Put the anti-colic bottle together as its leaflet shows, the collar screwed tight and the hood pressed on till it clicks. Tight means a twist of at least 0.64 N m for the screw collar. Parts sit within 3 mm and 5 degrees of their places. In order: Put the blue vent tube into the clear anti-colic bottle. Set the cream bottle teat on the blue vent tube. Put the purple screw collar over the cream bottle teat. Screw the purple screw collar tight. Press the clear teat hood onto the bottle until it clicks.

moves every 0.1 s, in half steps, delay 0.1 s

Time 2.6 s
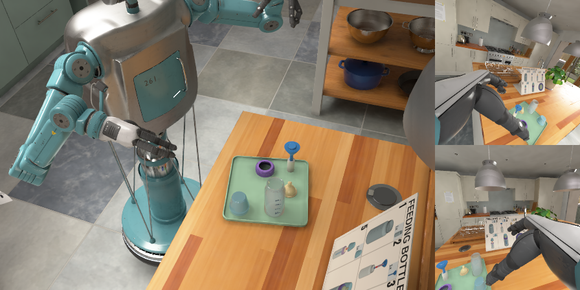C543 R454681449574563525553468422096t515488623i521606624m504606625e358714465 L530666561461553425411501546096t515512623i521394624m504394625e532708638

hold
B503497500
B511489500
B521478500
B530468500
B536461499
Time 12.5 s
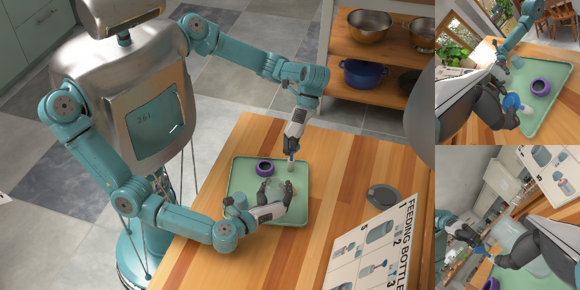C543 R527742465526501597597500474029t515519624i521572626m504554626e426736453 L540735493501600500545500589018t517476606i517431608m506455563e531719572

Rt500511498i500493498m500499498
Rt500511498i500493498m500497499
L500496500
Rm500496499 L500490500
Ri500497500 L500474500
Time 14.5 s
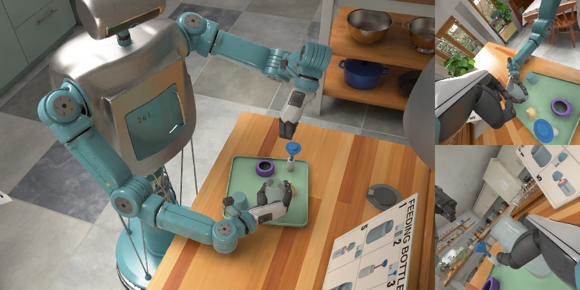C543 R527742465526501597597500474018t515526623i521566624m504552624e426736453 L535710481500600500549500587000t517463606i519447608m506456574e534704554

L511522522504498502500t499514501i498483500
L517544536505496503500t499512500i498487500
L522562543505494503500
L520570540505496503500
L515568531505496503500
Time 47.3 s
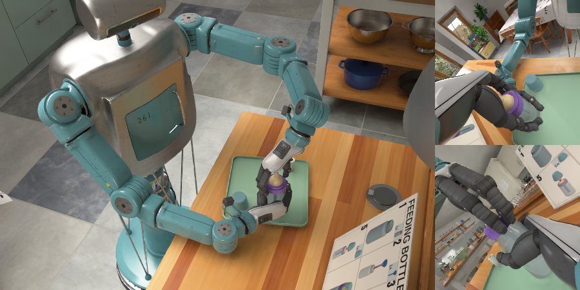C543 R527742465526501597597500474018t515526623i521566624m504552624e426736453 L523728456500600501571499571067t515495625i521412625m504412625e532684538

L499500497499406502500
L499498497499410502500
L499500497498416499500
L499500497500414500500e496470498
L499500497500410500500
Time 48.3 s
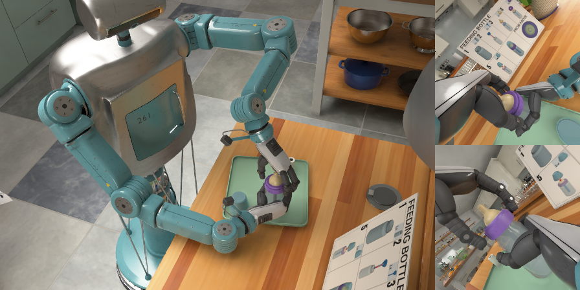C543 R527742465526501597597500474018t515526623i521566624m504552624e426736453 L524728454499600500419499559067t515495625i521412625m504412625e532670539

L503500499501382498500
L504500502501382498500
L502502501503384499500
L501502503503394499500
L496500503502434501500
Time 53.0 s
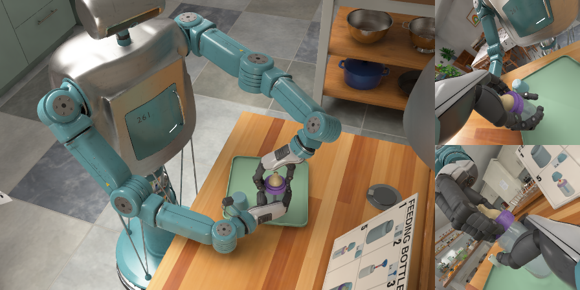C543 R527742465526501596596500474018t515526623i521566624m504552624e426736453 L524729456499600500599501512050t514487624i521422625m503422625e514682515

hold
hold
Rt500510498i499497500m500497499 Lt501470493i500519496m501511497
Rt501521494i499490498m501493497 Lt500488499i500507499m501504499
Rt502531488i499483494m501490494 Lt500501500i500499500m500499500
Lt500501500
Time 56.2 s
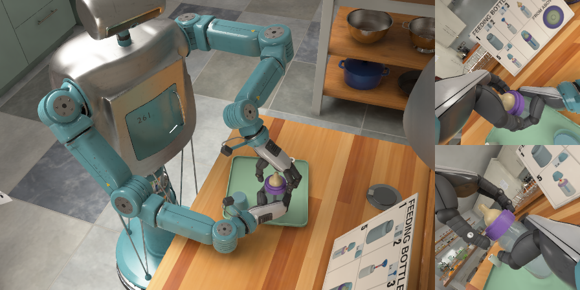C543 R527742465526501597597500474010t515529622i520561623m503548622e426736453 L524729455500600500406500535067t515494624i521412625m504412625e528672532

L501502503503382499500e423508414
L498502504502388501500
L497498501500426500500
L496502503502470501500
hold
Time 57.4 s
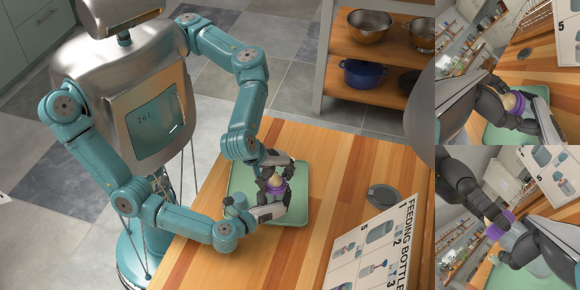C543 R527742465526501597597500474010t515530621i520561623m503548622e426736453 L524729455500600500418500443061t516491624i521415625m504415625e510675512

Lt499500500i500505500m500505500
Lt500501500i500505500m500505500
Li500505500m500505500
Li500499500m500505500
Li500499500m500505500
Lt500487499i500507499m500503499
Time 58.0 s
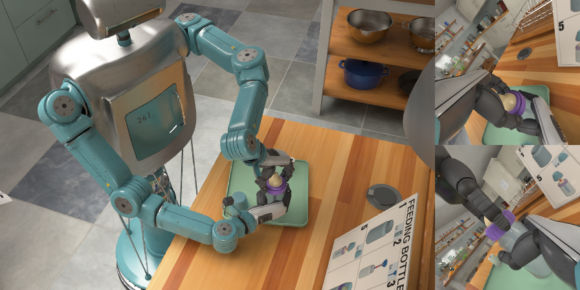C543 R527742465526501597597500474010t515530621i520560623m503548622e426736453 L524729455500600500418500443055t515491624i521420625m504422626e510675512

Lt501473497i500517498m500507498
Lt502462492i500524495m500511497
L501500498500502500500m500512497
L501500498500524500500t503463491i499524494m500514496e514484512
L501500498500550500500
L502500501500574500500i499525494
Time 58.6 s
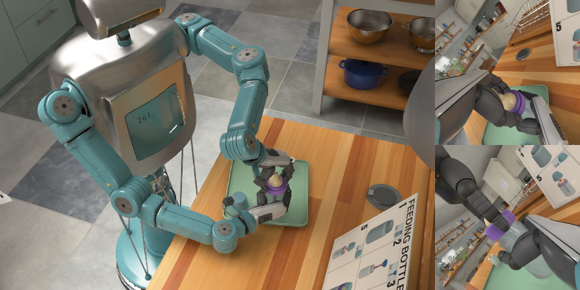C543 R527742465526501597597500474010t515530621i520560623m503548622e426736453 L524729455500600501415500448050t515488624i522422625m504423625e511674513

L500500500500590500500
L500500500499600502500
L500500500499602502500e558484575
L498500499499600502500
L497500501500600500500
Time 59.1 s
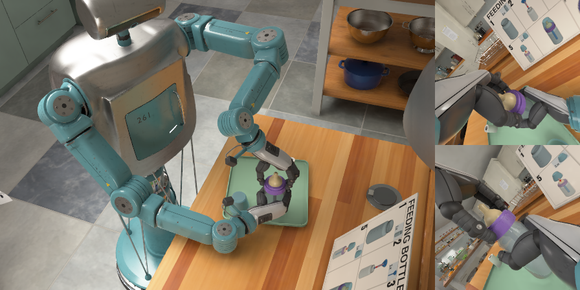C543 R527742465526501597597500474010t515530621i520560623m503548622e426736453 L524729455500600500403500525050t515488625i522422625m503423625e526670529

L497502501501600503500e540504575
L497502501501600503500
L497502501501598503500
L497502501499594502500
L497502501499590502500
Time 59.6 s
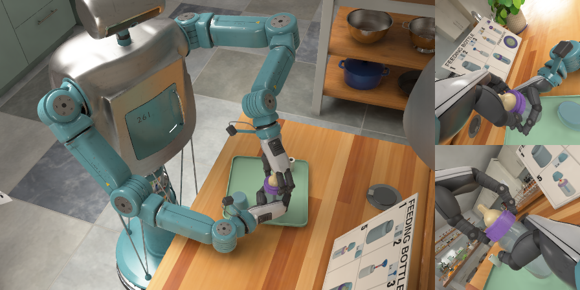C543 R527742465526501597597500474010t514529621i520560622m503548622e426736453 L524729455501600501459500591050t515487625i522422625m503423625e535671547

L497502501501586503500
L499502502501580503500
L499502502502570501500
L499500502502564501500
L499500502504560502500
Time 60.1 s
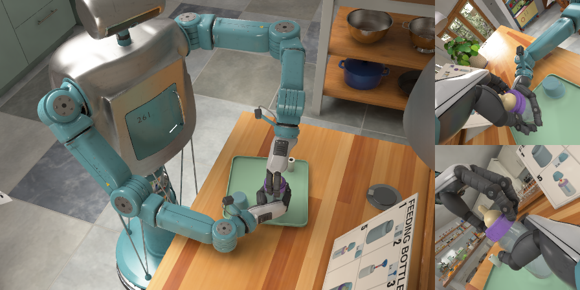C543 R527742466526501597597500474010t514529621i520560622m503548622e426736453 L524729455501600499531501595050t516487625i522422625m503423625e537679549

L500502500504560502500
L500502500502558501500e480508449
L500500500503558499500
L502500501501560498500
L502500501501552498500t498463491i499525494m502513497
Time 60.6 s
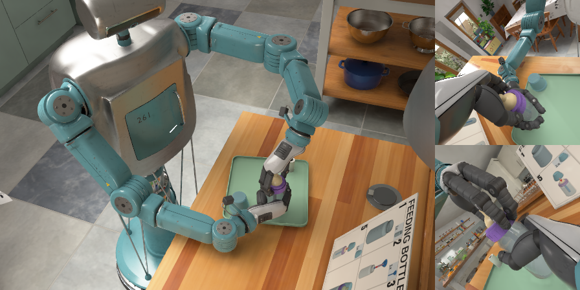C543 R527742466526502596596500474010t514529621i520560622m503548622e426736453 L524729455500600500575500567049t519488625i521422625m503424625e532684538

L499500502501530498500
Lt495464490m502512497
hold
Lt494464490
hold
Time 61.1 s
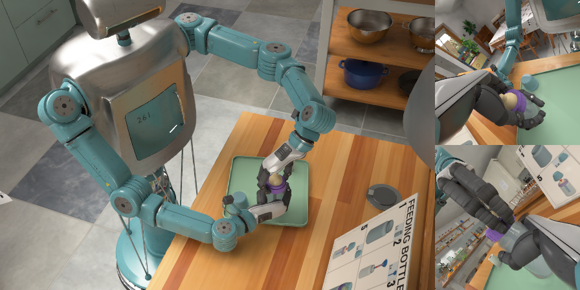C543 R527742466527502596596500473010t514529621i520560622m503548622e425736453 L524729455500600500588500548049t520487625i520422625m504425625e528684531

L502500501503518499500t493464490
L502500501503538499500
L503500499501540498500
Rt503528490m501495498 L502500501501534498500
L504500502501528498500t492464490
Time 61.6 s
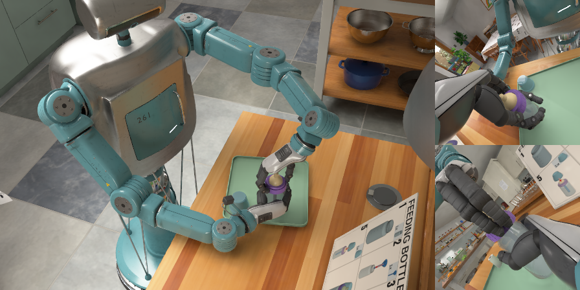C543 R527742466527501596596500473009t514529621i520560622m503548622e425736453 L524729455499600500595501531049t519487624i520422625m504424625e522683523

L502500501501526498500
L498500504499520497500e431490441
Lt489465491i501526494
hold
L502500505501506498500
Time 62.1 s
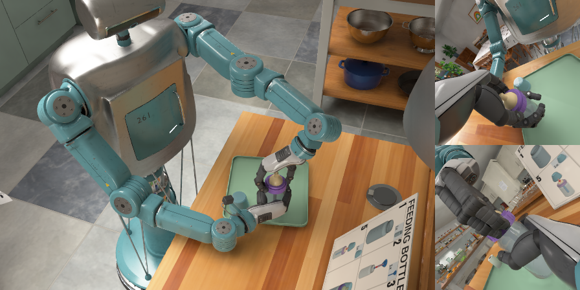C543 R527742466528501596596500472010t515529621i521560622m504548622e425737454 L524729455499600499599501516049t520487624i519421625m504425625e508681510

Lt488464490
Rt502527491i499491498m501497499 Lt496473495i501520497m501509498
Rt502524492i499493498 Lt496491499i501507499m501503499
Rt501522494i500495499m501499500 Lt500501500i500499500m500499500
Rt501520494i500496499 Lt499501500i500499500
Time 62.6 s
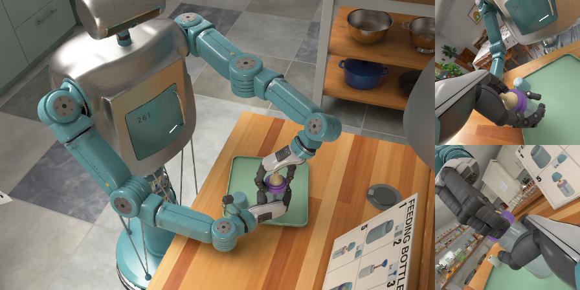C543 R527742466528502596596500472010t515529621i520560623m504548622e425737454 L524729455499600499599501515049t522487625i519421625m503425625e507681510

Rt501519495m500499500 L501502503t499502500i500498500m500498500
Rt501518495 Lt499502500i500498500m500498500
Rt501517496i500495499 Lt498505500i500495500m500494500
Rt501516496m500496499 Lt497507500i501490500m501488500
Lt496505500i502492500m501488500
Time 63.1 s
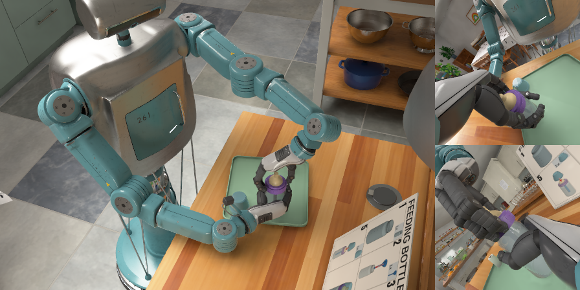C543 R527742465526501597597500474012t515529622i520562623m504551624e426736453 L524729455500600500599500513057t520491625i519417625m503420625e508681510

Lt496502500i502497500m501494500
L500498500i501502500m500500499
L500488500t498499500m500502500e519492515
L498472499m500502500e531484523
L497448501
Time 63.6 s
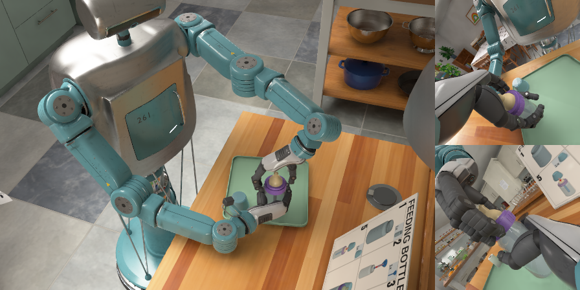C543 R527742465526501597597500474013t515529622i520562623m504551624e426736453 L524728455500600500599500513069t516495625i521411626m504411625e509680511

L493434501498498499500
L481442501494496499500
Rt501515497i500496500m501495498 L471462507489496499500
L466474509488496498500
L462480507486494497500
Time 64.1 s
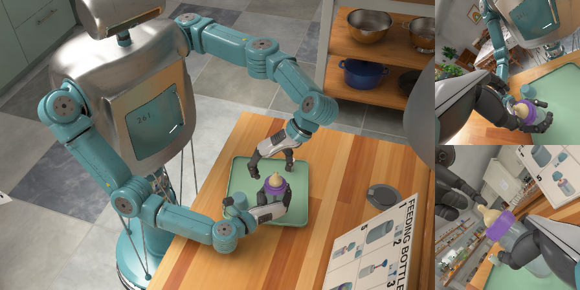C543 R527742465526501597597500474013t515529622i520563623m504551624e426736453 L521715456502600496599499515068t515495625i521412626m504412625e521673522

Ri499494498m500496498 L450500510481492497500e547496570
L437518512475490496500
L434542515471490494500
L436568514471490496500
Rt501516496i500496500 L446586512472492497500
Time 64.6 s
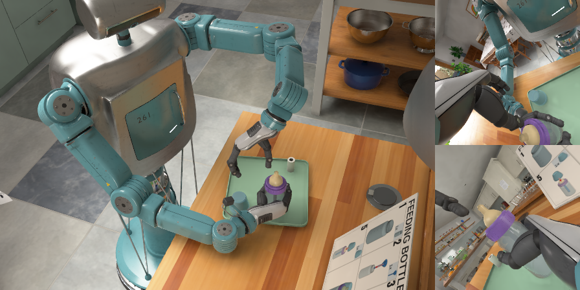C543 R527742465526501597597500474013t515529622i520562623m505551624e426736453 L507716458508597478597497523068t515495625i521412626m504412625e533674540

L460594511476492499500e517544541
L474584507482494500500
L486562504487496500500
L495536502
hold
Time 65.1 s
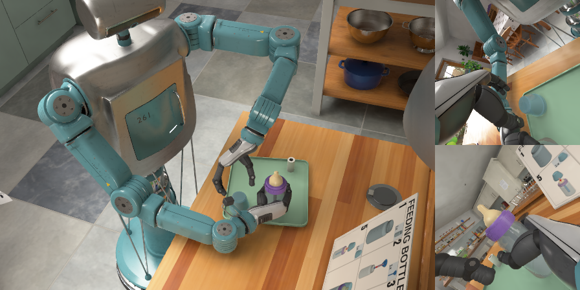C543 R527742465526501597597500474014t515529622i520564624m505551624e426736453 L498736459512591461596500529068t515495625i521412626m504412625e537684550

L500504500
hold
hold
L500508500
L501520498
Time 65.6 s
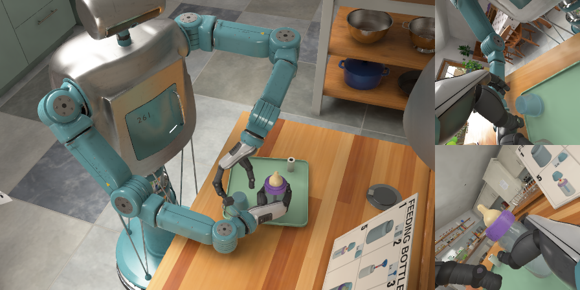C543 R527742465526501597597500474014t515529622i520564624m505551624e426736453 L498738459512591460596500529068t515495625i521412626m504412625e537685550

L501538498498502499500
Rt501515496i500493498 L503550499
L503552499
L500544500e496518495
L500528500
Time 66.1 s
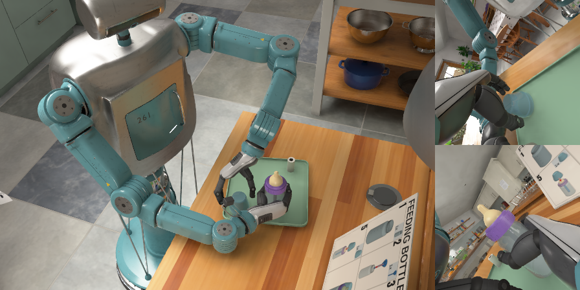C543 R527742465526501597597500474013t515529622i520563623m505551624e426736453 L498749459512590459596500529068t515495625i521412626m504412625e536691550

L503514499
hold
L500502500
Ri500495499
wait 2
Lt500497500i500504500m500505500
hold
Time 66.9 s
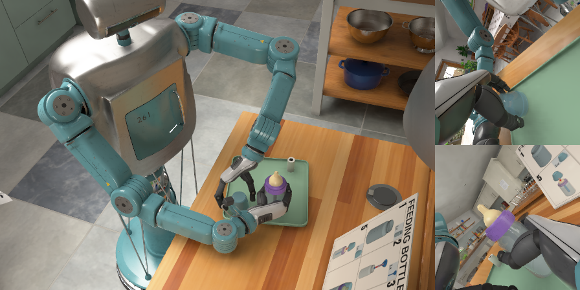C543 R527742465526501597597500474013t515529622i521563623m505551624e426735453 L498752459512590459596500529068t515495625i521412626m504412625e536692549

Lt500497500i500504500m500505500
Lt500497500i500505500m500505500
Lt500497500m500505500
Lt500497500i500505500m500505500
Lt500496500i500505500m500505500
